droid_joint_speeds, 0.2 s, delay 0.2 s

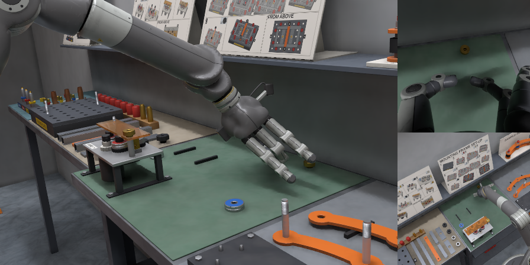R joints 2 32 -22 91 -16 31 105, 733 -290 36, 42 -40 -82, -59 -80 8, 24, tips 0 -25 158, 30 122 159, 0 22 160, -30 123 158. Torso joints 593. Base. Camera -132 -749 388, 76 60 -27, 60 -80 -9

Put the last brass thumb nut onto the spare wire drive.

[0.41, 0.12, 0.38, -0.19, 0.15, -0.15, -0.46, 0.84, 0.000, 0.000, 0.000, 0.000, 0.000, 0.000, 0.000, 0.000, 0.000, 0.000, 0.000, 0.000, 0.000, 0.000, 0.000, 0.00]
